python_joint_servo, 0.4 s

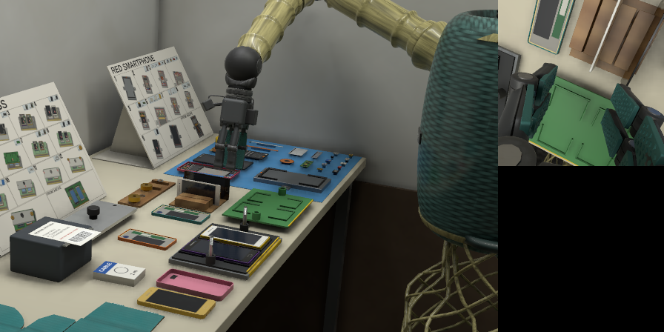R joints 115 33 60 118 103 54 -95, 632 -2 917, 5 23 -97, -15 -96 -24, 60. Torso joints 594. Base. Camera 373 1862 1494, 11 -95 -30, -99 -13 7
arm.servo_j([2.016, 0.583, 1.051, 2.066, 1.797, 0.937, -1.651])
arm.gripper.move(0.060)
torso.move(0.594)
base.move(0.000, 0.000, 0.000)

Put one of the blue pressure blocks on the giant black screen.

arm.servo_j([2.029, 0.623, 0.976, 1.974, 1.820, 1.086, -1.826])
